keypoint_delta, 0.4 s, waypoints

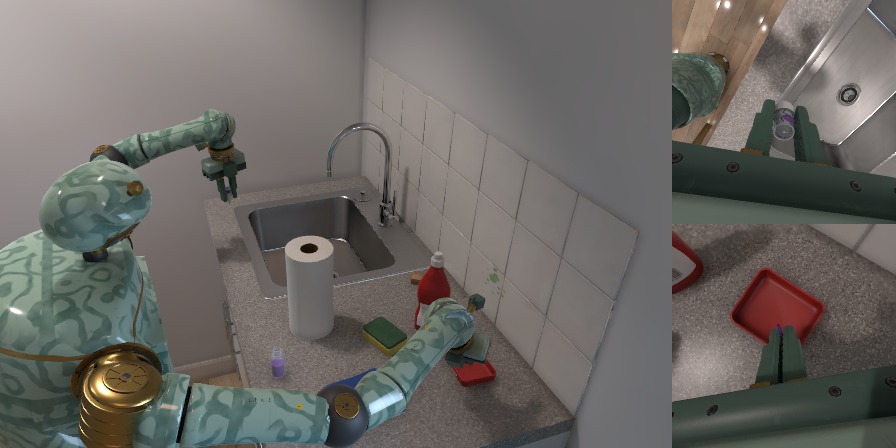R 284 841 840, 36 84 40, 86 -13 -49, 1. L -301 704 1331, 3 100 4, 77 -5 63, 21. Base. Camera 909, 0 51 86, 100 0 0

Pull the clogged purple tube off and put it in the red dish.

R505526501508499496500500500 L500500500484501487516499513 B500500500
